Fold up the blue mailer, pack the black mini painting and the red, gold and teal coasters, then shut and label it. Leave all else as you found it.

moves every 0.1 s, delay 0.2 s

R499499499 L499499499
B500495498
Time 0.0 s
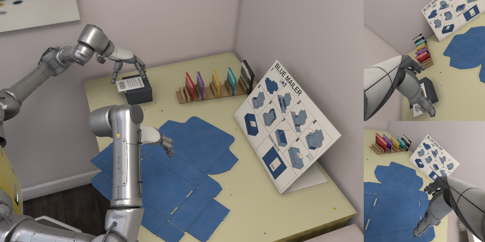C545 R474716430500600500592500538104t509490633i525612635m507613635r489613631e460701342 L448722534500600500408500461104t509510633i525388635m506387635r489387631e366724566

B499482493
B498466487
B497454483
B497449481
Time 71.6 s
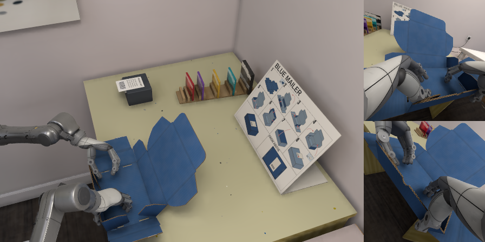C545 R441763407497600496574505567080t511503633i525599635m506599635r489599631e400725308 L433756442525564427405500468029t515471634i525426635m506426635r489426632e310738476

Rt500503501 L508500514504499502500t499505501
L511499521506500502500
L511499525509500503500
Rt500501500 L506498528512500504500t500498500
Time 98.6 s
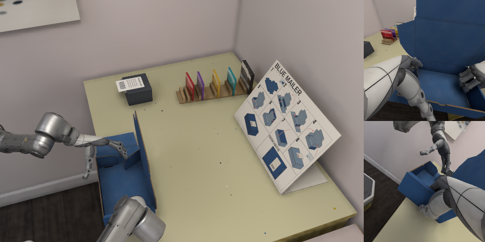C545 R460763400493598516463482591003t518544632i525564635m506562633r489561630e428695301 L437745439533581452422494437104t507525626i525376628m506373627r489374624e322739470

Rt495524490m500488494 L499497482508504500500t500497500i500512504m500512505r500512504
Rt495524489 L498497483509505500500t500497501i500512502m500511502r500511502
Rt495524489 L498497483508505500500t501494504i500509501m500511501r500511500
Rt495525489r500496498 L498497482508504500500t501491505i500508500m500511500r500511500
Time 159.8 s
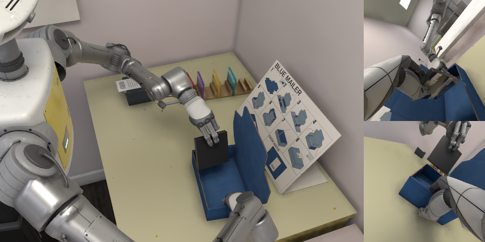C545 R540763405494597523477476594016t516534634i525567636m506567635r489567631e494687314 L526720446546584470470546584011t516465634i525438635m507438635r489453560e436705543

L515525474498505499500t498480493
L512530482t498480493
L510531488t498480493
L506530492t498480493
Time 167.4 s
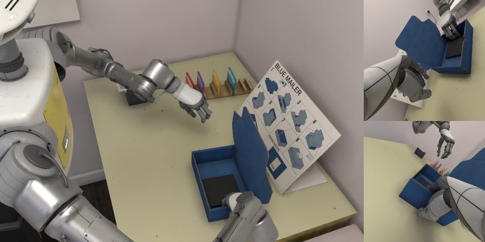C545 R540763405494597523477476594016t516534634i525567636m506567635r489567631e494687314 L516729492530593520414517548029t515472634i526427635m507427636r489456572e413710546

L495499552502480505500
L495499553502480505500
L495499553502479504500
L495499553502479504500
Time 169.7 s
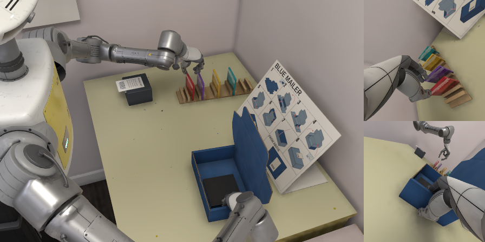C545 R540763405494597523477476594016t516534634i525567636m506567635r489567631e494687314 L511732560490594533405500470029t515472634i526427635m507427636r489456572e407703554

L498503499
L497510499
L497518499
L496524500t501497500i500502500m500503500
L497525500t501494500i500505500m500506500
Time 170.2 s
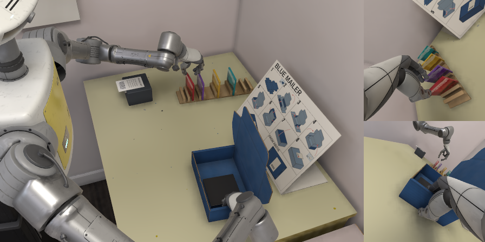C545 R540763405494597523477476594016t516535634i525567636m506567635r489567631e494687314 L511735559490594533405500470029t515472634i526427635m507427636r489456572e406704553

L498522499t501494500i500505500
L500515499t501495500i500505500m500506500
L500509500t501495500i500505500m500506500
L500503500t501496500i500505500m500506500
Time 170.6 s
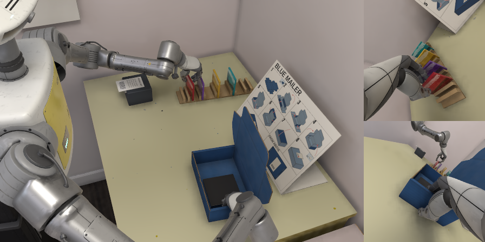C545 R540763405494597523477476594016t516535634i525567636m506567635r489567631e494687314 L510745559489594533405500470018t516467634i526431636m507433636r489456572e405708550

L500500500t501496500i500506500m500506500
Rt500501500 L501499500t501496500i500506500m500506500
L501499500t501495500i500506500m500506499
L501499500t500500499i500506500m500501499
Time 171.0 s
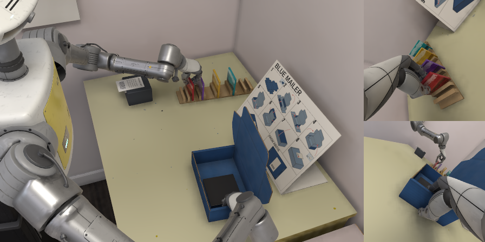C545 R540763405494597523477476594016t516535634i525567636m506567635r489567631e494687314 L511747560490594533405500470007t516462635i526438636m507439636r489456572e405708550

L501499500t501494498i499503499m499504498r500500499
L501497500t502486495i498505497m499507496r500500497
L500494500t503478492i498507496m499510495
L500486500t502478492i498509496r500500497
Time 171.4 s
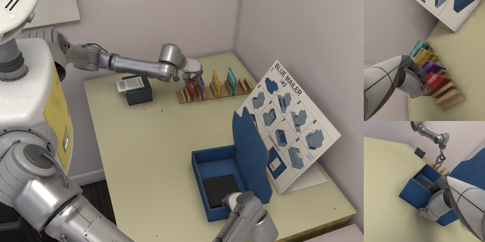C545 R540763405494597523477476594016t516534635i525567636m506567635r489567631e494687314 L511747560489594533405500470005t516463635i526441636m507441636r489456571e406708550

L500479499t502479492r500500497
L500476499t502480493m499510495r500500497
Rt500501499 L499478499t502480493r500500497
L499484500t502480493r500499497
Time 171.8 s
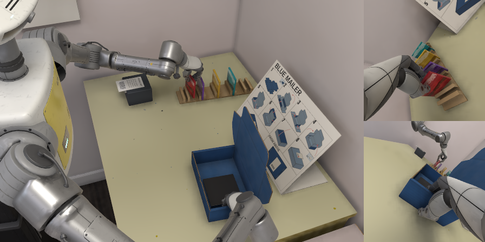C545 R540763405494597523477476594016t516534635i525567636m506567635r489567631e494687314 L512741560490594533405500470003t517460634i526441635m507442635r489456567e407706551

L499491500t502480492r500499497
Lt502480492r500499497
L499498499t502480492r500499497
Lt501480493
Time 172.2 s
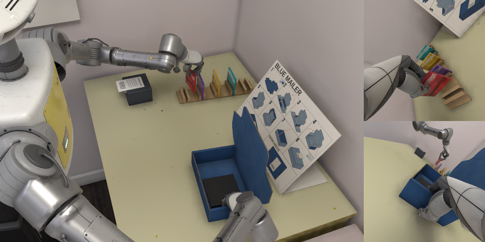C545 R540763405494597523477476594016t516534634i525567636m506567635r489567631e494687314 L512736560490594533405500470003t517460634i526441635m507442635r489455564e407704552

Lt501480493r500499498
Rt500502500 L499497499t501480493r500499499
L499490499t501480492
L499481499t501480492
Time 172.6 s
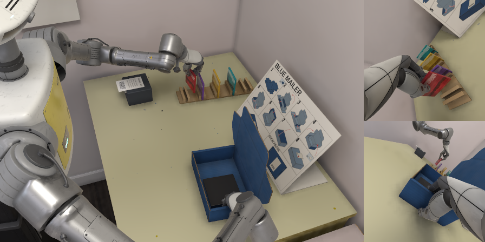C545 R540763405494597523477476594016t516534634i525567636m506567635r489567631e494687314 L512735560490594533405500470003t517460634i526441635m507442635r489454561e407704552

L499471496500501500500t501480492
L499465491500503499500t501480493
L499469481500507497500t501480493e503489507
L499478471500512496500t501480493i498510496
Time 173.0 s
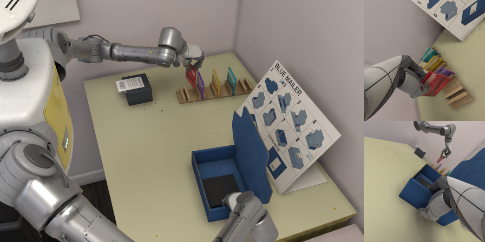C545 R540763405494597523477476594016t516535634i525567636m506567635r489567631e494687314 L512725558491594533404501472003t517460634i526441635m507442635r489454560e409701555

L499489461499516495500t501480492
L499496455499518495500t501480492
L499499453500519494500t501480492
L499500452499519494500t501480493
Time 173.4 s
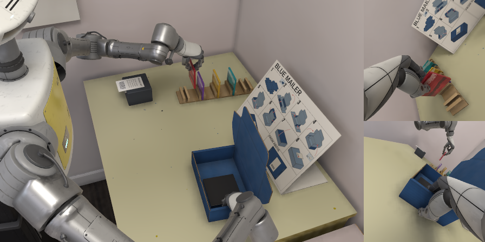C545 R540763405494597523477476594016t516535634i525567636m506567635r489567631e494687314 L512719544504594533401507492003t517460634i526441635m507442635r489454560e406700555

Rt500501500 L499500452499519494500t501480493
L500500453499519494500t501480493
L500500454498520494500t501480492
L499500453497520494500t501480492
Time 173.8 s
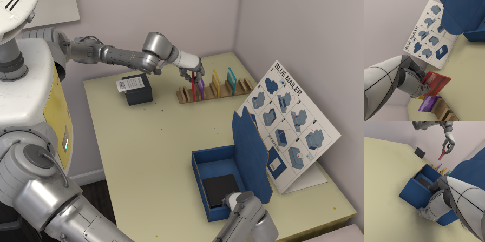C545 R540763405494597523477476594016t516534634i525567636m506567635r489567631e494687314 L513719524521593530403516519003t517460634i526441635m507442635r489454560e404704553

L499500453497519494500t501480492
L500500453496520494500t500480493m499509496
L501500454496520494500t500480493
L500500454496520495500t500480493
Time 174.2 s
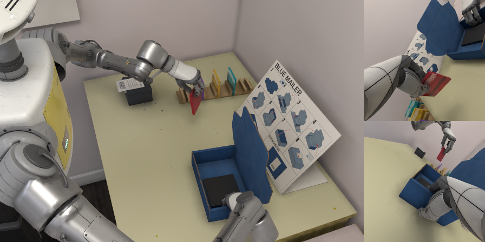C545 R540763405494597523477476594016t516534634i525567636m506567635r489567631e494687314 L513719504535592519414524544003t517460634i526441635m507442636r489454560e404706551

L500500454496520495500t500480493
L501500454496519495500t500480492m500510495
L504502454495518495500t500480492
L508503452495518496500t500480492
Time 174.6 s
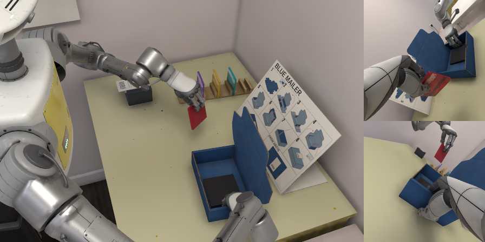C545 R540763405494597523477476594016t516535634i525567636m506567635r489567631e494687314 L514719487544590505429532563003t517460634i526441635m506441636r489454560e406707551

L512505451495517496500t500480493
L516506450495516497500t500480493
L518507449495515497500t500480493
L519507449495515497500t500480492
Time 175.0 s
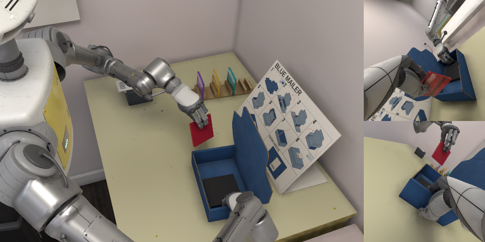C545 R540763405494597523477476594016t516535634i525567636m506567635r489567631e494687314 L519722464548587486450540577003t517460634i526441635m508442636r489454560e419710546

L518508448495515497500t500480492
L519508449496515498500t500480492
L519510453496514498500t500480492
L519513459496512498500t500480493
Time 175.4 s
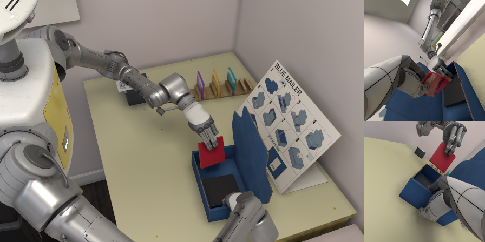C545 R540763405494597523477476594016t516535634i525567636m506567635r489567631e494687314 L527725442547584471468546583003t517460634i526441635m508441636r489454560e435710539

L518519470497508498500t500480493
L517525480499504499500t500480493
L513528488t500480492
L508528493t500480492
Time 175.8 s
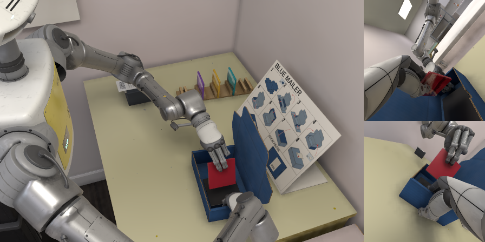C545 R540763405494597523477476594016t516535634i525567636m506567635r489567631e494687314 L534733428544582463480550584003t517460634i526441635m508442636r489454560e448708532

L504525496t500480492
L501520498499500500500t500480492
L499513499t500480493e501502496
Rt500500499 L499506500t500480493e500502497
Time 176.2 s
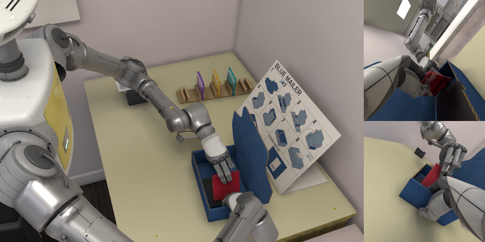C545 R540763405494597523477476594016t516535634i525567636m506567635r489567631e494687314 L537743426544581462480550584003t517460634i526441635m508441636r489454560e449710528

Rt500499500 L499502500t500480493e501500498
Lt500480492e502499499
Lt500480492
Lt500480492
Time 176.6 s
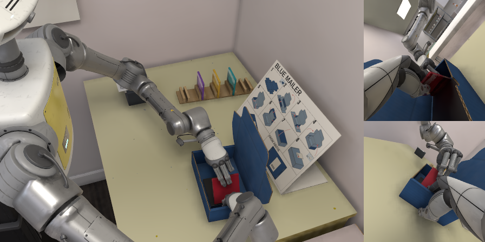C545 R540763405494597523477476594017t516534634i525567636m506567635r489567631e494687314 L537745426544581462480550584003t517460634i526441635m508442636r489454560e448711527

Lt500480492
Lt500480492
Lt500480492
L499499501t500480492
Lt500480493
Lt500480493
Lt500480493
Lt500480492
Lt500490497i499505498m499505498
Lt500500499i500501500m500501500
Lt500501500i500499500m500499500
hold
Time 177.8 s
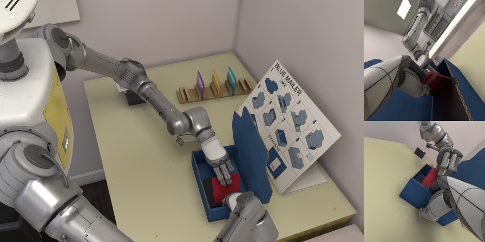C545 R540763405494597523477476594017t516534634i525567636m506567635r489567631e494687314 L537745426544581462480550584004t517462634i526441635m508441636r489454560e449711528

L498499500t500499500i500498500m500499500
Lt500500499i500498500m500499500
Lt499504500i500495500m500495500
L499499500t499508500i500492500m500489499r500502505
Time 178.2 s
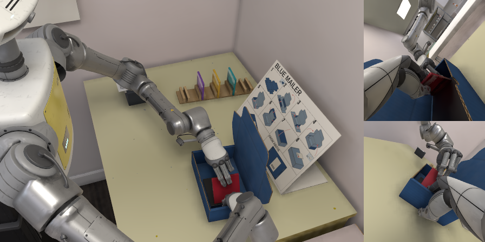C545 R540763405494597523477476594017t516534634i525567636m506567635r489567631e494687314 L537745426544581462480550584007t516463634i526439635m508440636r489454560e448711528

Lt499506500m499491499r500501506
Lm499495500r500501507
Lm499500500r500501506
Lt500499500r500501505
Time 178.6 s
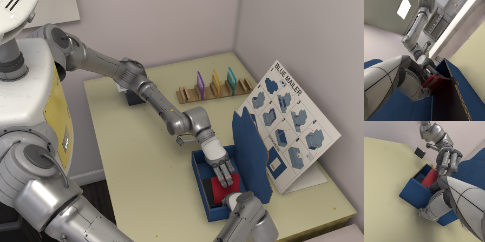C545 R540763405494597523477476594017t516534634i525567636m506567635r489567631e494687314 L537746426544581462480550584023t515470634i526431635m507430635r489455566e448711528

Lt499503500i500496500m500497500r500501503
L499500501t499507500i500493500m500493500
L498501502i500493500m500493500
L498503502m500495500
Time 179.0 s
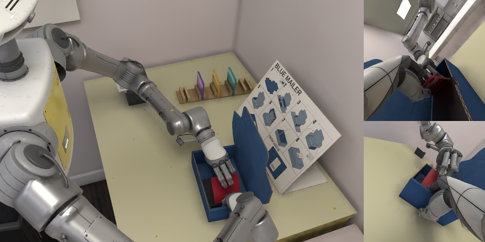C545 R540763405494597523477476594017t516534634i525567636m506567635r489567631e494687314 L537746426544581462480550584028t515472634i526428635m507428635r489456571e448711528

L498504502t500501500m500499500
L498505503501500500500t499503500i500496500m500496500
L498507503503500500500t499506500i500493500m500493500
L498508502504500501500t499507500
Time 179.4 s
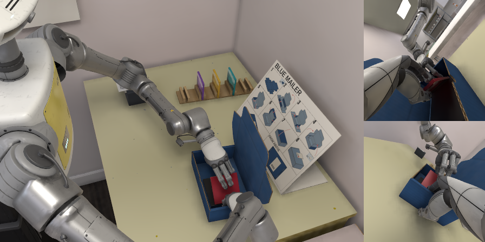C545 R540763405494597523477476594017t516534634i525567636m506567635r489567631e494687314 L537747427544581462480550584038t514477634i526423635m507423635r489456571e448711528

L498509503504500501500
L497510507505500501500
L497511509505500501500
L497511510505500501500
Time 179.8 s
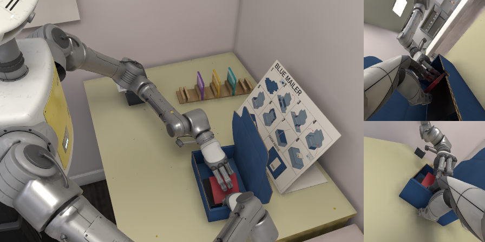C545 R540763405494597523477476594017t516534634i525567636m506567635r489567631e494687314 L536752429543584467479544587051t513484634i526417635m507417635r489456571e448711528

L497510509504500501500
L497509507504500501500
L497507505503500501500
L497506505503500501500t500501500
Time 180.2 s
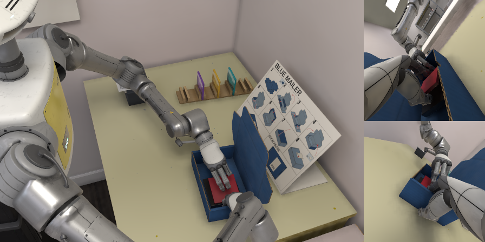C545 R540763405494597523477476594017t516534634i525567636m506567635r489567631e494687314 L535756433542587473479539590050t513483634i526417635m507416635r489456571e447711529

L497505505502500501500t499504500
hold
L498504501t498509501
Lt498510501
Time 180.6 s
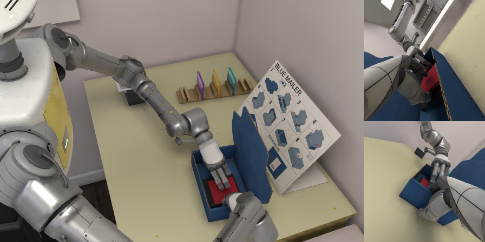C545 R540763405494597524477476594017t516534634i525567636m506567635r489567631e494687314 L535757435541588475479536591044t514477633i526417635m507416635r489456571e447710530

Lt498512501
L498503502t498513501
L497503505501500501500t498514501
L495497507t497515501
L493486508t497516501
L490473508t498510500
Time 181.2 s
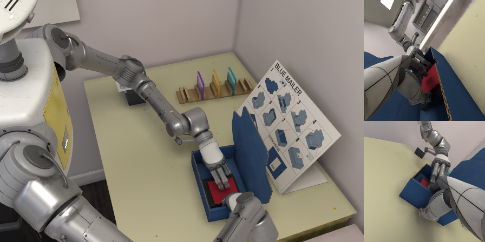C545 R540763405494597524477476594017t516534634i525567636m506567635r489567631e494687314 L535757435541588476479534591047t514480634i526417635m507416635r489456571e447709531

L485460508t501495500
L480459513501497500500t501496500i500504500m500504500
L478465519501493501500t501493500i500507500m500507500
L480475526502489502500t501493500
